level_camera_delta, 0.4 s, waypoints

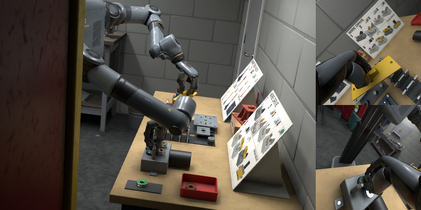R 41 598 1398, -7 99 11, -55 -13 82, 19, tips 12 29 123, 25 66 125, 6 64 126, -14 43 56. L 173 489 1762, 0 100 -1, -93 0 38, 7, tips 17 -33 123, 24 -57 125, 6 -57 124, -14 -43 56. Base. Camera 1534, 3 30 95, 100 -10 0

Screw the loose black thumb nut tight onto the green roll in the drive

R502500498499500499513t502492501i501509500m500510499r500499503 L500500500500500500493t506461479i498525487m500518490r500500500 B500500500
